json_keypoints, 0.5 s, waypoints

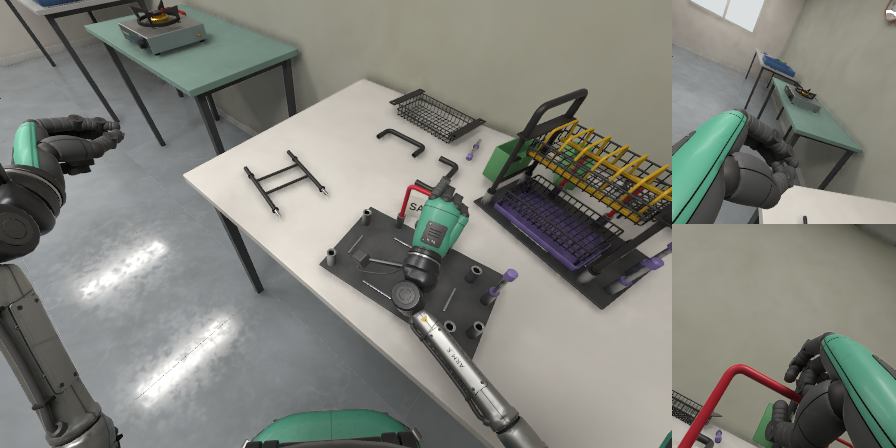R 517 -235 140, 84 -46 -29, 24 -18 95, 11, tips 18 29 106, 17 66 108, 6 43 74, -10 40 66, -21 38 58. L 505 298 306, 82 -43 -37, -52 -83 -19, 0, tips 16 -45 121, 24 -54 125, 6 -52 124, -9 -40 58, -21 -37 54. Base. Head -3 45. Camera 127 -4 546, 63 -4 -78, -5 -100 1
{"right": {"points": [416.3, -180.1, 175.7, 513.3, -232.5, 125.8, 520.5, -238.0, 155.1], "thumb": [17.6, 28.8, 106.3], "index": [17.4, 65.8, 107.8], "middle": [6.5, 43.2, 74.3], "ring": [-9.6, 40.4, 65.6], "little": [-21.2, 38.0, 58.3]}, "left": {"points": [406.3, 349.6, 350.6, 499.9, 289.6, 304.2, 510.3, 306.2, 308.0], "thumb": [15.8, -44.7, 121.1], "index": [23.5, -54.3, 125.3], "middle": [5.6, -52.0, 123.6], "ring": [-9.4, -40.5, 58.1], "little": [-20.8, -37.4, 53.9]}, "base": [0.0, 0.0, 0.000], "head": [-0.055, 0.780]}

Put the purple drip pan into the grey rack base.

{"right": {"points": [407.9, -174.5, 177.1, 504.8, -226.8, 126.9, 512.1, -232.4, 156.6], "thumb": [17.6, 29.0, 106.7], "index": [17.1, 65.6, 107.7], "middle": [6.5, 43.3, 74.6], "ring": [-9.6, 40.5, 65.4], "little": [-21.0, 38.5, 58.6]}, "left": {"points": [406.4, 349.6, 350.5, 500.0, 289.6, 304.2, 510.4, 306.2, 307.9], "thumb": [16.1, -47.9, 119.9], "index": [23.3, -53.0, 124.8], "middle": [5.5, -50.3, 122.8], "ring": [-9.6, -40.6, 57.8], "little": [-20.3, -37.3, 54.0]}, "base": [0.1, 0.0, 0.000]}
